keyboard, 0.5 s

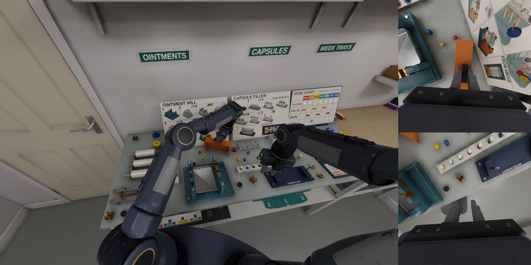R 294 529 309, 0 100 0, 98 0 -18, 30. L 112 591 558, -24 97 6, 26 0 97, 13. Base. Camera 705, 0 69 72, 100 0 0

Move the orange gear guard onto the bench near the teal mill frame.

L> f3 x13
